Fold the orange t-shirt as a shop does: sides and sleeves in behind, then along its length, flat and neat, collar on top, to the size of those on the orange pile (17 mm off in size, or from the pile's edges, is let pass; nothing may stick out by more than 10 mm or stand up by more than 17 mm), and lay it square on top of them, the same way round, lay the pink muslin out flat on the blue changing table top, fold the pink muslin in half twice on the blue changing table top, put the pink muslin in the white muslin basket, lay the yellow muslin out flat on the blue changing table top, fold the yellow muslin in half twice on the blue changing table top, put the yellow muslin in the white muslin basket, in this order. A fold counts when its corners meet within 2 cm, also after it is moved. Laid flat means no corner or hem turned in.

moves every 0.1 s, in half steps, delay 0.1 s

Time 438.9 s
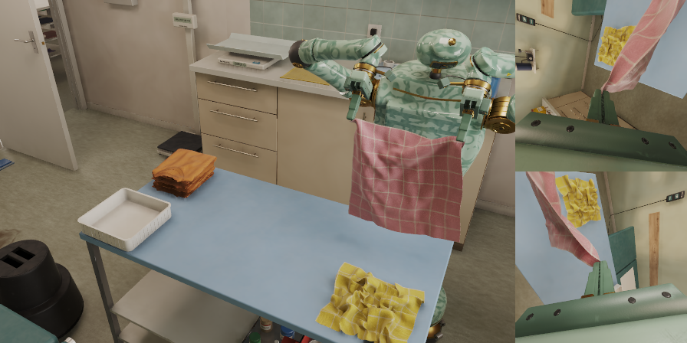C531 R563639555469577444463436433001e534614637 L630639518468577444537564567002e721604545

B509449499
L496500502 B509443499
B510439500
B511436500
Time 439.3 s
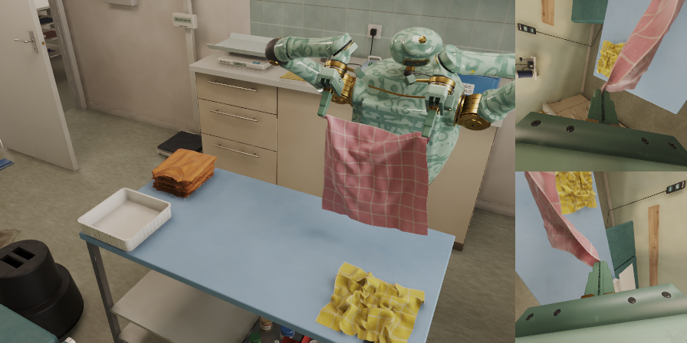C531 R541639562469577444463436433001e514614644 L608639525468577444538564567002e700604552

B512434499
B512434499
B512433500
B511436500
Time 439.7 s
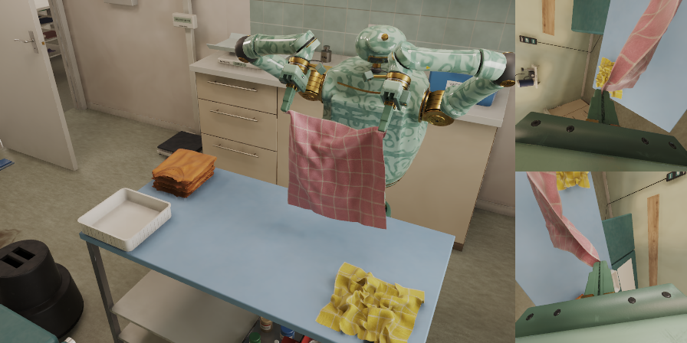C531 R510639573469577444463436433001e480614656 L577639536468577444538564567002e667604563

B510437499
B510441499
B509447500
B509451500
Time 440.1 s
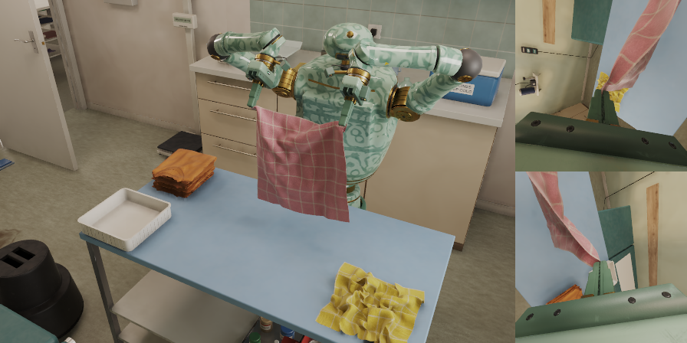C531 R488639581469577444462436433001e462614663 L555639544468577444538564567002e648604570

B507458500
R504498500 B506465500
B505473500
B503481500
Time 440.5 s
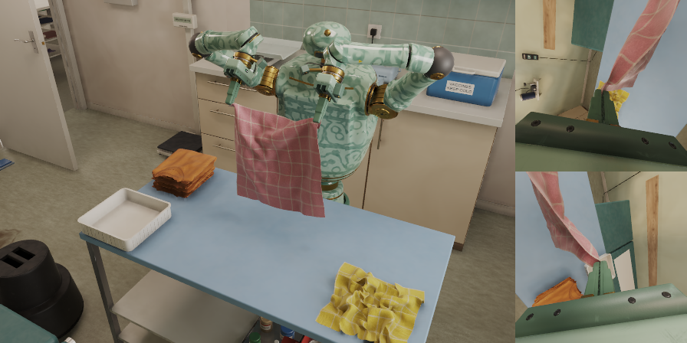C531 R471639586469577444462436433001e441614669 L538639550469577444538564567002e627604576

B501490500
hold
hold
hold
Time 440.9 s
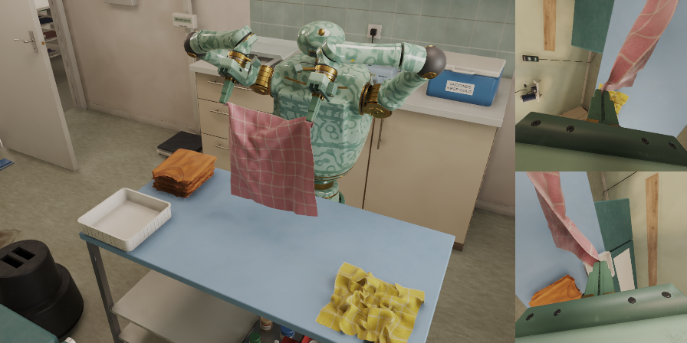C531 R469639587469577444463436433001e439614670 L536639550468577444538564567002e625604578

hold
hold
hold
hold
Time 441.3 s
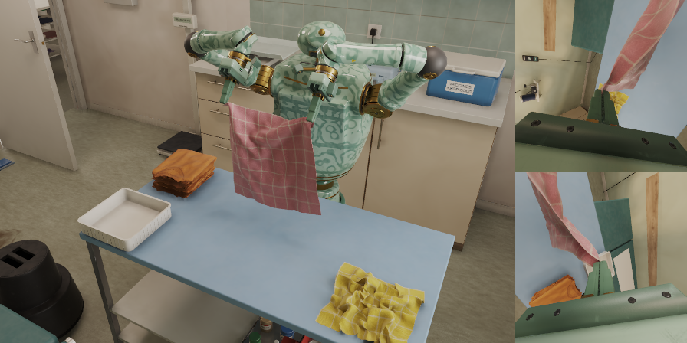C531 R469639587469577444463436433001e439614670 L536639550468577444538564567002e625604577

hold
hold
R496502494 L496502492
R490504484 L494504484
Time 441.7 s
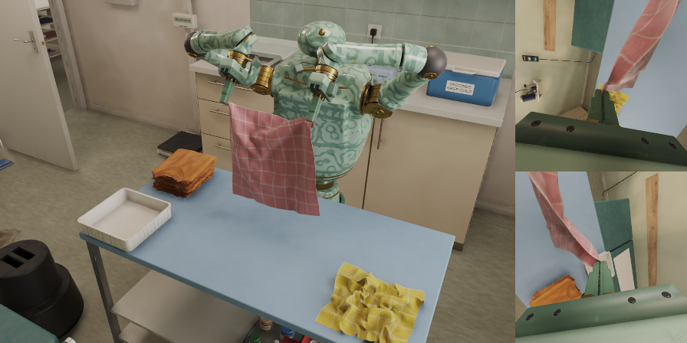C531 R469639587469577444463436433001e439614670 L536639550468577444538564567002e625604577

R486506478 L490506476498500500500
R486506476498500502500 L488506472
R484506474 L486508472498500502500
R484506472 L486508470
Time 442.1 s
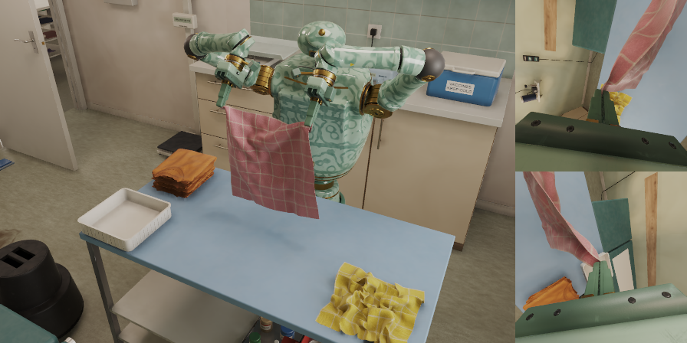C531 R466640582468576443463435433001e439615668 L533640545468576444538565566002e623605576

R482508468498500500500 L486510466498500502500
R480508464 L484508462
R478510464496500502500 L482510460498500502500
R478510464 L482510458496500502500
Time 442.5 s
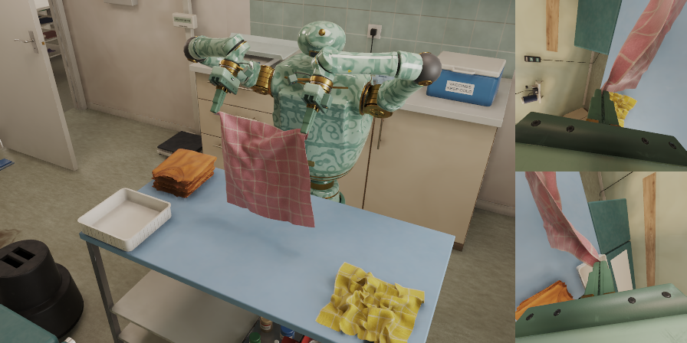C531 R462642575468576443463435434001e439617665 L530642537468576443537565566002e620607573

R476510462 L482512458
R476508460498500502500 L482510458496498502500
R476508460496498502500 L480510456
R476510462 L480510456498500502500
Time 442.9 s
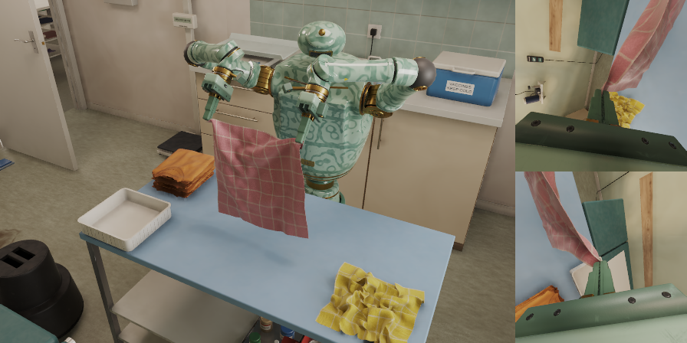C531 R457644566467574442464433435001e439620660 L526645528468574441536567565002e616610570

R476510460496500502500 L480510456
R476510460 L482512456496500502500
R478510462 L482512458
R478508464498500500500 L482510460496500502500
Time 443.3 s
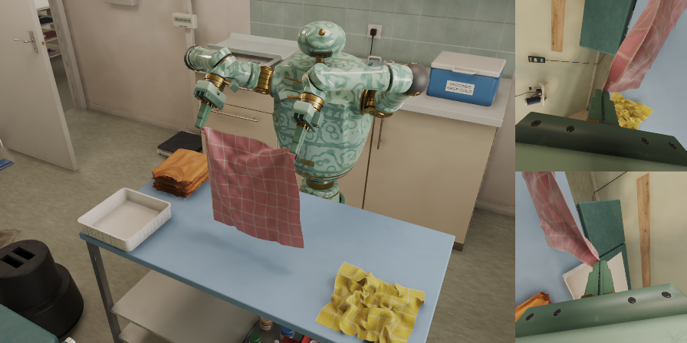C531 R452647558467573440465432436001e440623656 L522648518467573440535568564002e611613567

R478508464496500502500 L482508462
R478508466 L484508462498500502500
R480506468 L486508466498500502500
R484506470498498502500 L486508468
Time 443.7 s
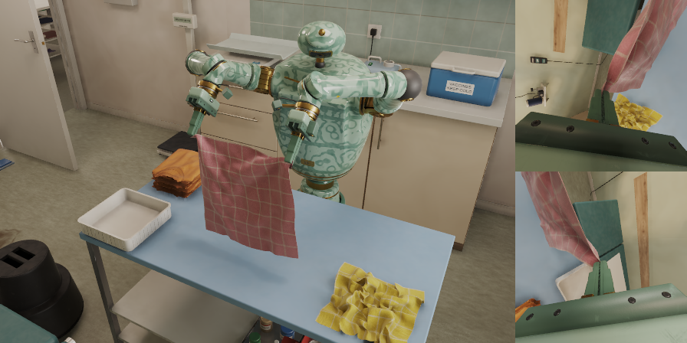C531 R447649550466572440465431437001e442625651 L518650509466572440535569563002e605616565

R484506472 L486506470496500502500
R484506476496500500500 L488506474
R486504480 L490504476
R490502484498500502500 L492504480
